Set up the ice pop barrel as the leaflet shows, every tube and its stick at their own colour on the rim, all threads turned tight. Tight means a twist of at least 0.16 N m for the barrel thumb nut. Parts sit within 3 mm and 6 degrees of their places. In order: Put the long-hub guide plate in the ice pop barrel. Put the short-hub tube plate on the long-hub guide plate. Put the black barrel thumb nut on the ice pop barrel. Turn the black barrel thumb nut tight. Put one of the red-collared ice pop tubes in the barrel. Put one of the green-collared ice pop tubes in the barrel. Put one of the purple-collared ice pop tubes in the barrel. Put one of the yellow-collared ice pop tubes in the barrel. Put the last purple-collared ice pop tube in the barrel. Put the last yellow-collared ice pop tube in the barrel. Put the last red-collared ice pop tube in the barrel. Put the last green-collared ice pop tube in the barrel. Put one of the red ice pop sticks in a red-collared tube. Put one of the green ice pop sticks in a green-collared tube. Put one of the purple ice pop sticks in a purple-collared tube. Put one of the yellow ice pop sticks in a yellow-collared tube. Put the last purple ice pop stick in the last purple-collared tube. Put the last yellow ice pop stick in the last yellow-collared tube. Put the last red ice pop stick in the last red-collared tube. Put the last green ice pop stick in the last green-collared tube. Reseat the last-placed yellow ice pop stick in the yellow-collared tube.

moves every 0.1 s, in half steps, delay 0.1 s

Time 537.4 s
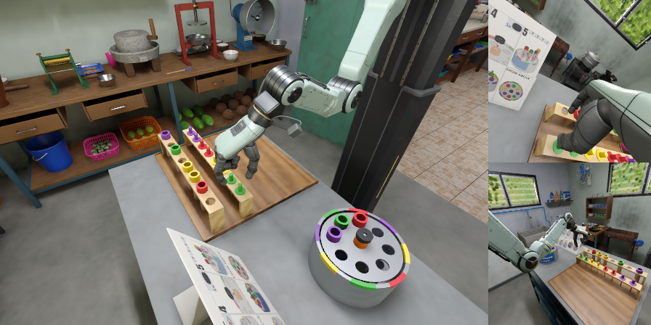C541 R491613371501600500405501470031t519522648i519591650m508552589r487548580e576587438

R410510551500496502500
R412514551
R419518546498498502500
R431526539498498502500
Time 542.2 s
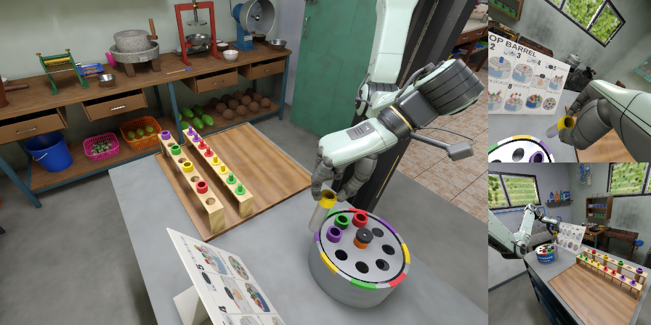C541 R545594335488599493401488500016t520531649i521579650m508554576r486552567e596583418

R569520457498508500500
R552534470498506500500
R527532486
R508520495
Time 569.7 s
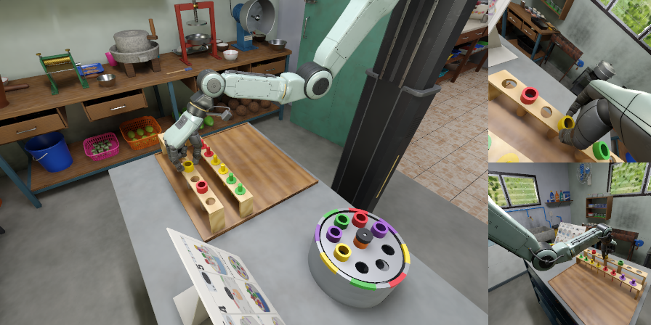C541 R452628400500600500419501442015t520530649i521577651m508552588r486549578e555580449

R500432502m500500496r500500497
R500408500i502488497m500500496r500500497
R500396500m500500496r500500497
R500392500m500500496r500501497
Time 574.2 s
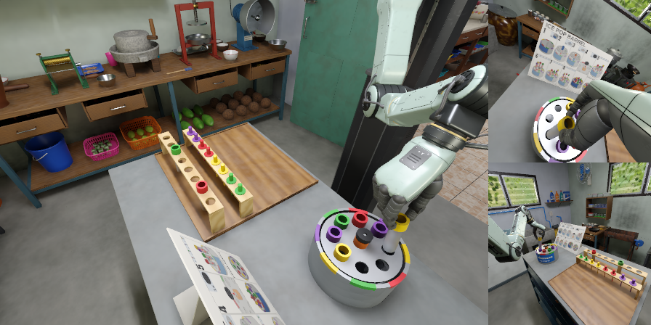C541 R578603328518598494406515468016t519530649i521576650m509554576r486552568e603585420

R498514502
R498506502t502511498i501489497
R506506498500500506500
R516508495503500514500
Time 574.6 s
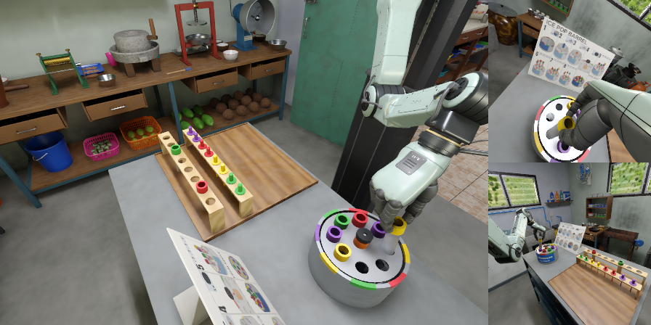C541 R578606328517598494406514468016t519530649i521576650m509554576r486552568e602585421

R524508494505500520500
R524506494506500522500
R514502497503500514500
R504500500
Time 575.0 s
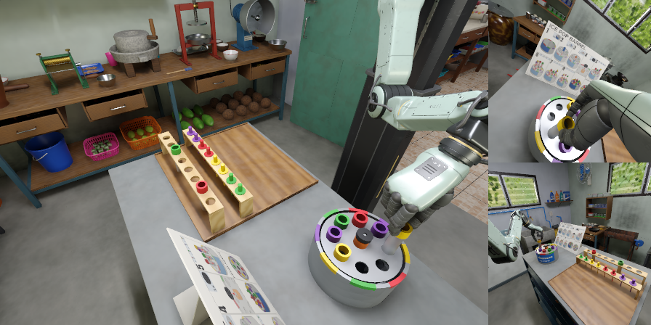C541 R582608326503600498405503468016t520530649i521576650m509554576r486552568e607585420

hold
hold
hold
hold
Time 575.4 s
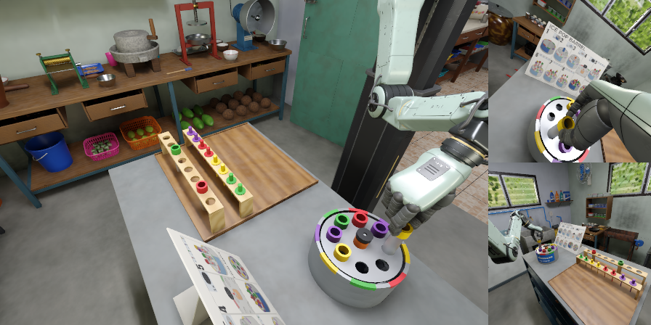C541 R582608327503600498405502468016t520530649i521576650m509554576r486552568e607585420

hold
hold
R500518500502500502500
R502538500
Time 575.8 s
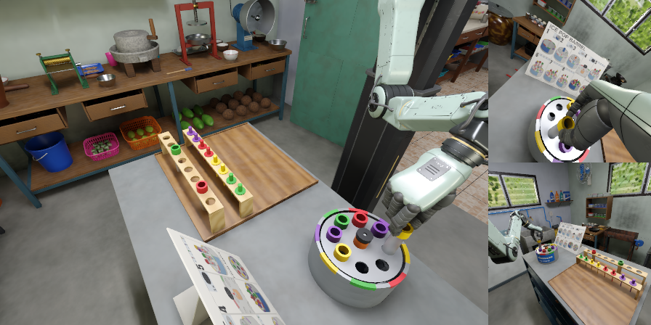C541 R582608326503600498405502468016t520530649i521576650m509554576r486552568e607585420

R504550500
R502550500
R500540500
R498528500
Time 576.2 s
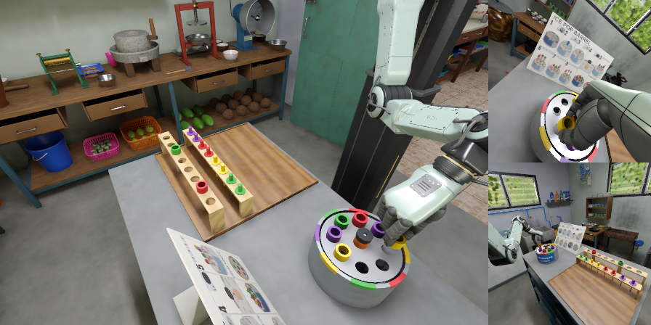C541 R583619326502600499405502468016t520530649i521576650m509554576r486552568e608586423

R498520500
R500514500
hold
hold
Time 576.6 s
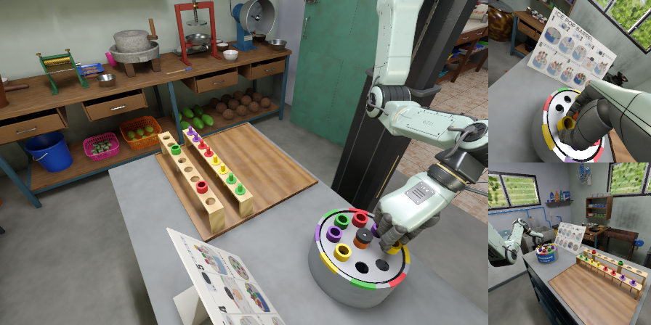C541 R582623326502600499405502468016t520530649i521576650m509554576r486552568e608587424

R500500500
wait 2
R500508500
R500516500
R500514500
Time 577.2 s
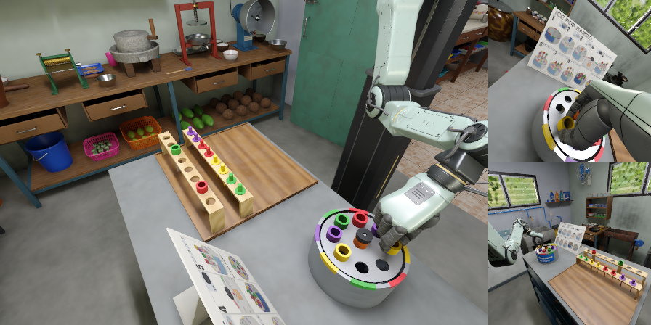C541 R582624326502600499405502468016t520530649i521576650m509554576r486552568e608587424

hold
hold
R500500500500502500500t500509498i501491498
Rt500503499i500497499
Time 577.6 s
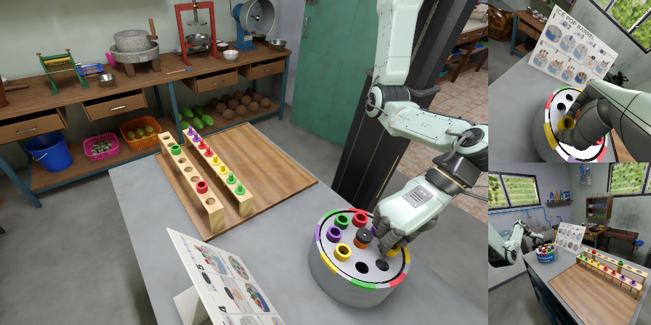C541 R582626326502600499405502468016t520530649i521576650m509554576r486552568e608587425

R500500500500502500500t500499500i500501500
hold
Rt500499500
Ri500501500
Rt500497500i499503500
Rt501494500i499508499m500500502r500499503
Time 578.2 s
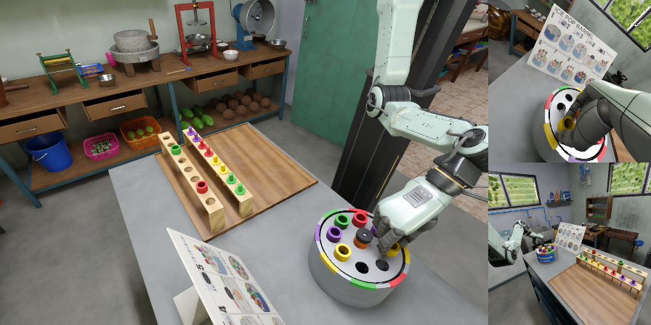C541 R582626326502600499405502470019t519528649i520578651m509554576r486552568e608587424

Rt500491500i499511499m500498507r500498506
R500492500i499510500m499500507r500499506
R500478500t500497500m499500507r500499506
R494458502t500501500i500502500m500500507r500499506
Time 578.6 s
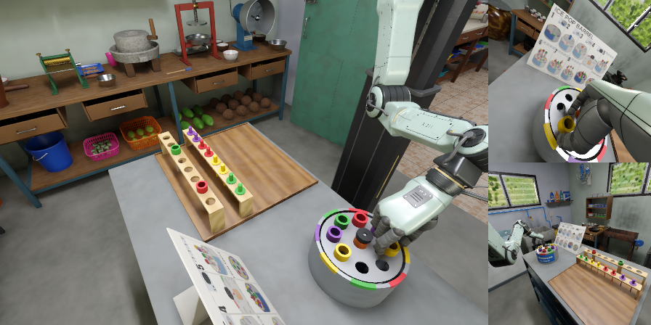C541 R582625326502600499405502470032t519520649i519589650m508553582r487550573e608587424

R484434507502498500500t500502500m500500503r500498505
R463434515500496500500m500500503
R434460529500492500500m500500502
R411488539502488500500
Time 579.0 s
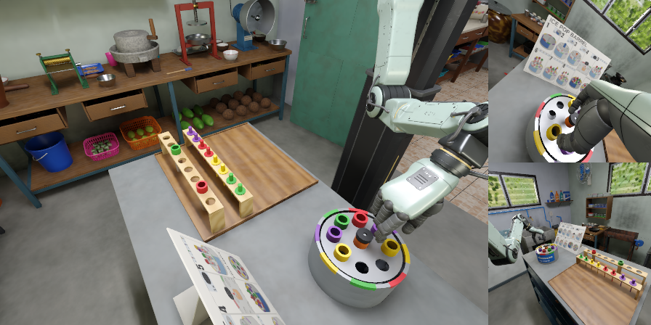C541 R578613328502600498405501468032t520521649i519591650m508553587r487549579e606586423

R403500541500488502500
R405506541500488502500
R407508541500488500500
R409506541500488502500
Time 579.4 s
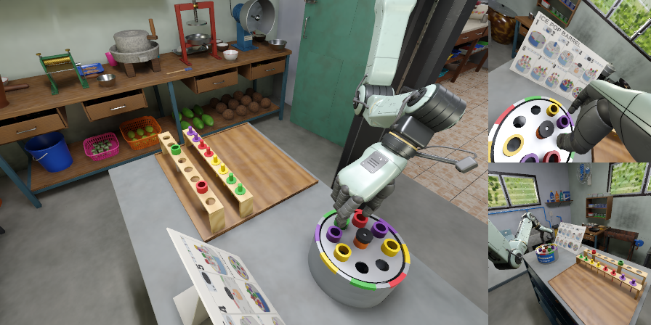C541 R558612337502600499409501459032t520521649i519591650m508553589r487548579e599589430

R407506541500488502500
R407508541500488502500
R405508541500488502500
R407506539498488502500
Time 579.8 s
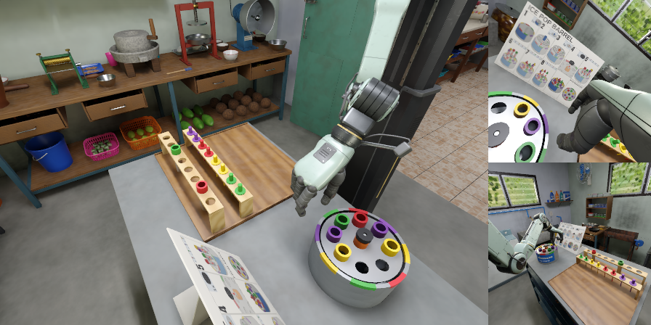C541 R537613346502600500413502451032t520521649i519591650m508553589r487548579e593591437

R407506539498488502500
R407506541500490502500
R407506541500490502500
R407508539500488502500
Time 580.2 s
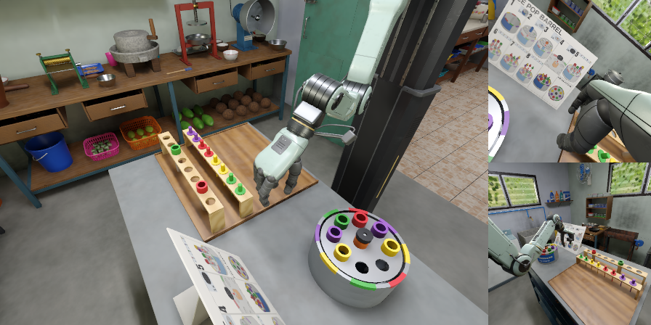C541 R516615356501600500418501443032t520521649i519591650m508553589r487548579e586590440

R405508539500488502500
R405504541498488500500
R407506541498488500500
R407506541500488502500
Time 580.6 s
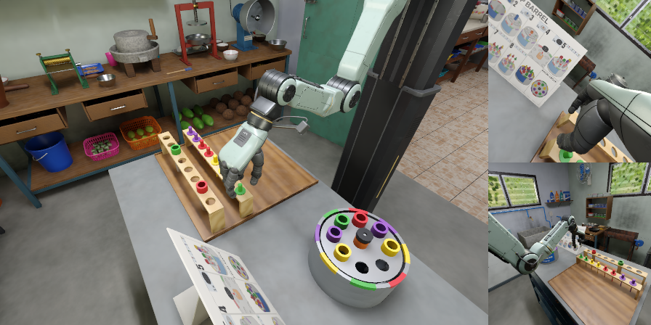C541 R495617365501600500424501435032t520521649i519591650m508553589r487548579e576588441

R407506541500490502500
R412508537500490502500
R424514532500490502500
R444518524500494502500
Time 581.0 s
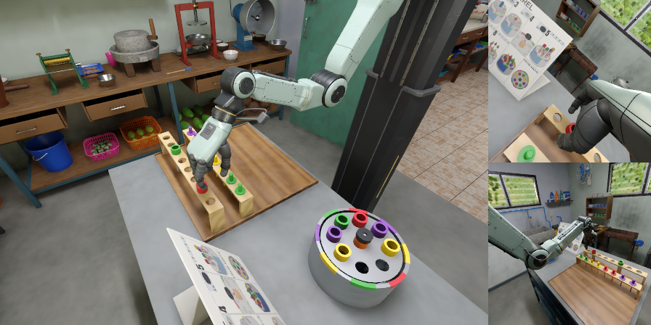C541 R475618374501600500430501428032t520521649i519591650m508553589r487548579e563583441

R473518514
R494514504
hold
hold
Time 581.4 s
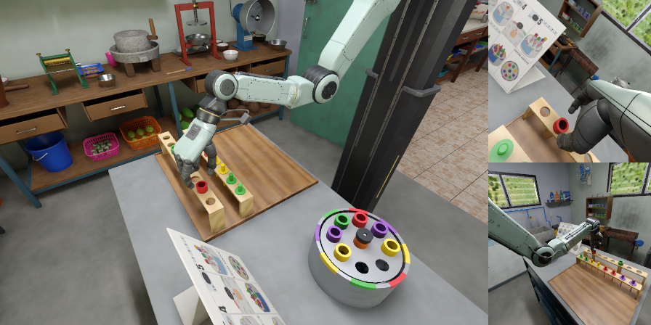C541 R467622378501600500432501426032t519521649i519591650m508553589r487548579e558580442

hold
R500502500500498500500
hold
hold
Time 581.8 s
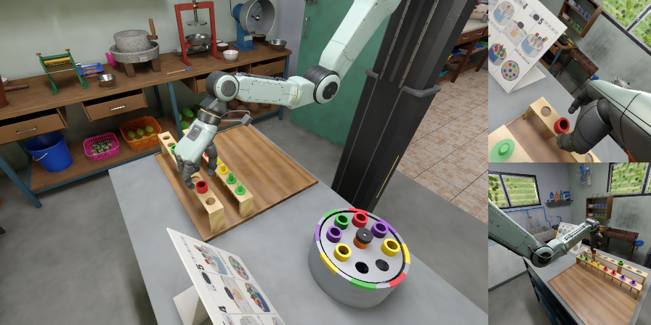C541 R467622378500600500433500426032t519521649i519591650m508553589r487548579e559581442

R500510498t500503500i500497500
R500522498t500505500i500495500
R500522498
R500518500t500504500i500495500
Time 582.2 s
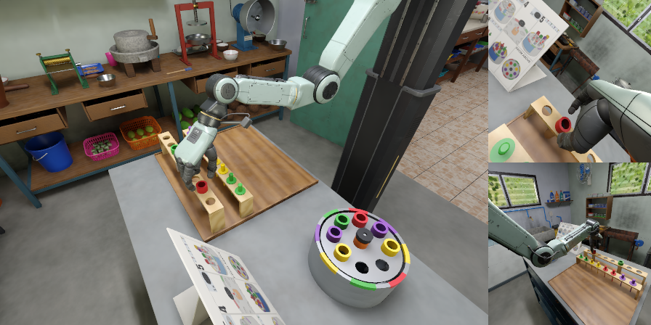C541 R467625377500600500433501426028t520523649i519589650m508553589r487548579e559581442

R500512500t500503500i501495500
R500506500t500503500i501495500
Rt500504500i501495500
Rt500504500i500496500
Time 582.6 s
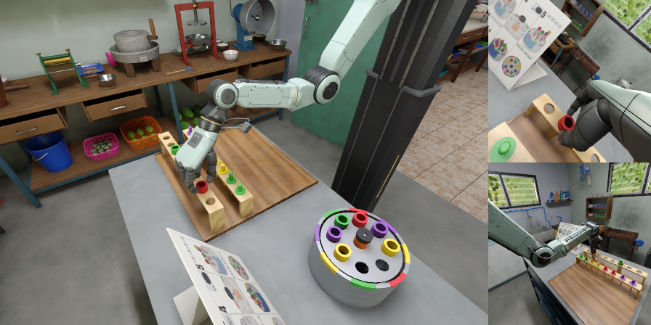C541 R467628377500600500433501426021t520528649i520583650m508553589r487548579e559581442

Rt500504500i500495500
Rt500499500i499500500
R500498500t500503499i500496499m500500499r500500499
R500484500t500504499m500500496r500500497
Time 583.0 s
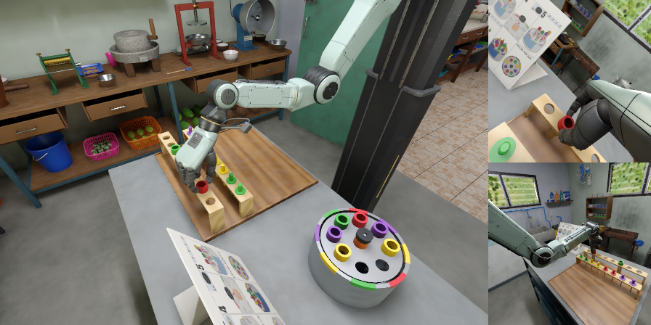C541 R467628377500600500433500426017t520530649i520580650m508553589r487548579e559581442

R500464500t500506499i501495499r500500496
R500434500i501495499m500500496
R500410500m500500496r500500497
R500398500t500505499i500494499m500500496r500500497
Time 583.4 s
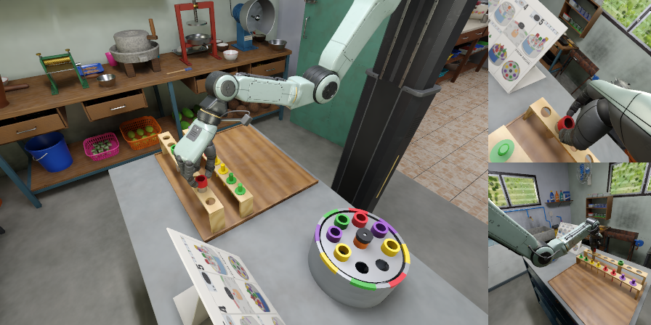C541 R467620377500600500433500426016t520531648i521579650m508553585r487549576e558580442

R506398498t501506499i501493499m500500496r500500497
R535416483498494498500t501508498i501492498m500500496r500501497
R566440467498488498500t501509498i501492498r500501497
R585462458498484498500t501510498i501491497m500500497r500501497
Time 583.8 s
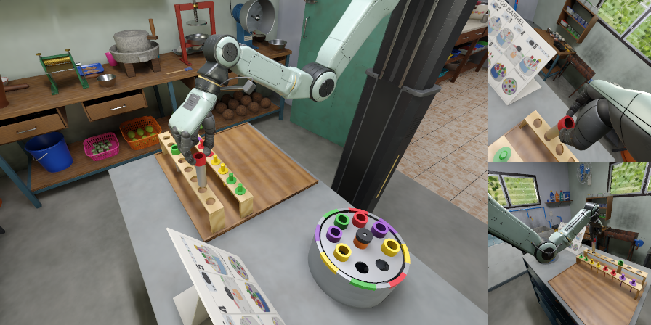C541 R470599376500600499434499425016t520531648i521579650m508553580r487549572e555578439

R593476453498482496500m500501497r500501497
R595486453498480496500r500501498
R595490453496480496500i501491498r500502498
R595494453496482496500
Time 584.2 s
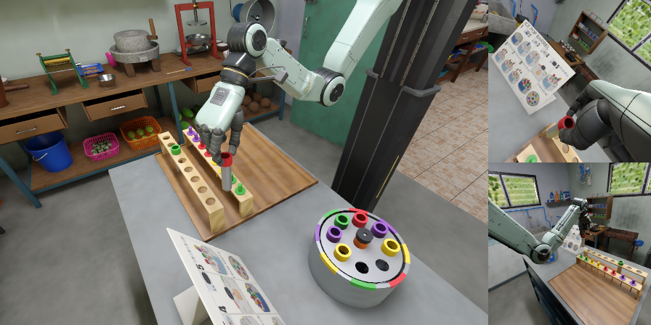C541 R490592365500600497445498417016t520531648i520579649m508554576r486550568e562581436

R597494453496482496500
R597494451496482496500
R595492451496482496500
R595494453496480498500
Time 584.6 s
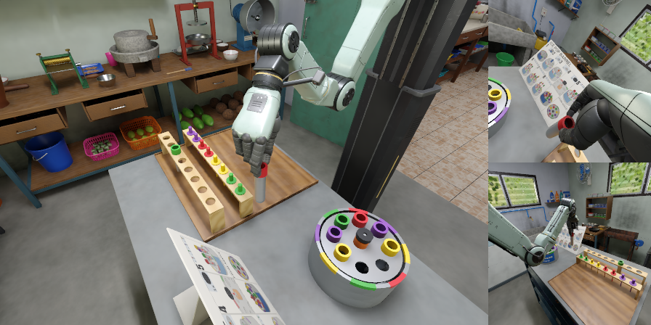C541 R511591354502600494456496410016t520532648i520579650m508554576r486552567e571584434

R595492455496480498500
R595492455496482498500
R593494453496482498500
R593492453496482498500
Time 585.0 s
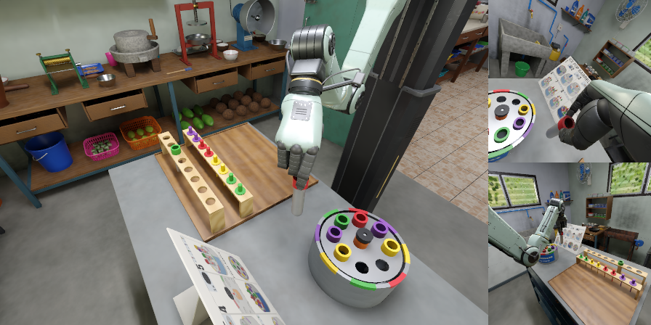C541 R532589344504600492470494405016t520532648i520579650m508554576r486552567e578585432

R593492453496482496500
R595496453494482498500
R593502455494482498500
R591514455494482498500
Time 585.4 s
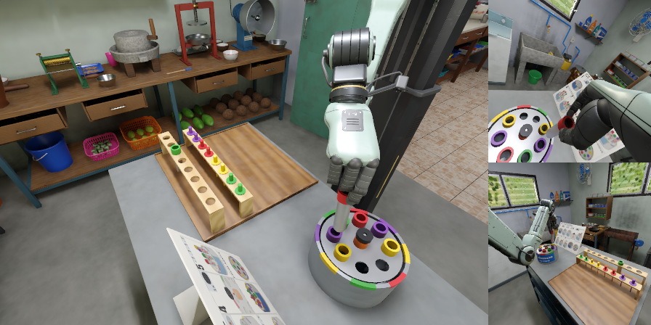C541 R553588332506599490483491402016t520532648i520579650m508554576r486552567e584586428

R587528457494484498500
R568546467496488498500
R543556479498492500500
R519546491498496500500
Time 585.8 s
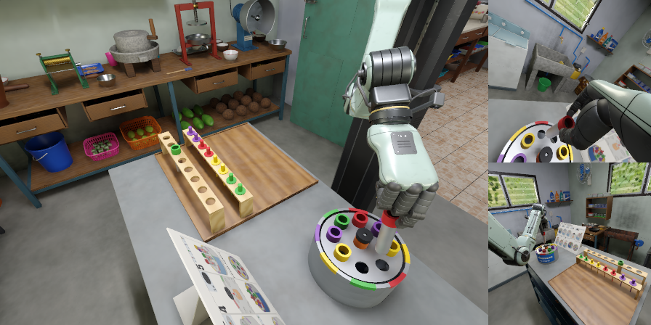C541 R571594323507599487495488401016t520532648i520579650m508554576r486552567e591587428

R506528500
R498512502498500498500
hold
hold
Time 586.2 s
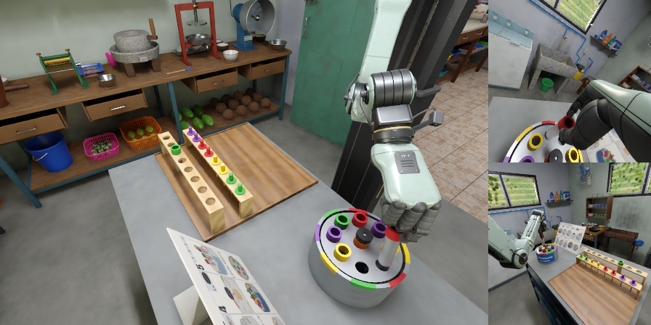C541 R574601322508599487497487401016t520532648i520579650m508554576r486552567e593588430

hold
hold
hold
hold
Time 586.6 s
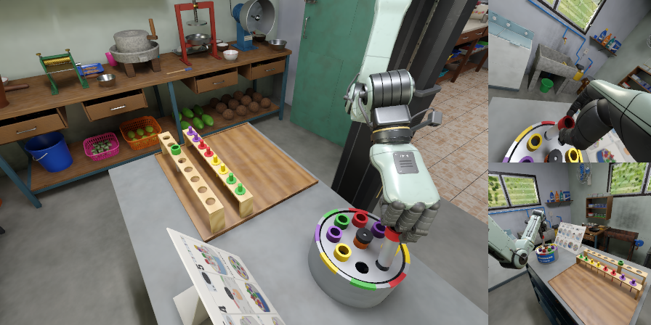C541 R574601322508599486497487401016t520532648i520579650m508554576r486552567e593588431

R500508500
R500516498
R500520498
R502516498
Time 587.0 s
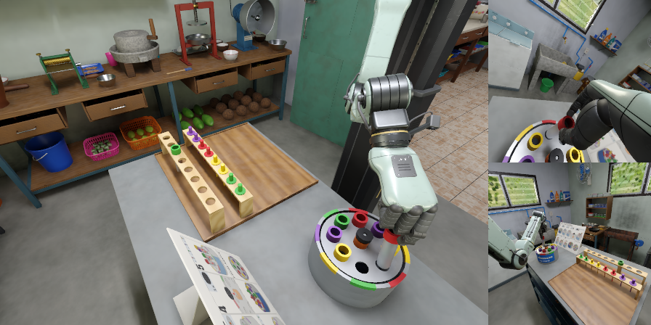C541 R574603321508599487497487401016t520532648i520579650m508554576r486552567e593589431

R500512502
R498508502
R504508496506500504500
R509508485513500509500
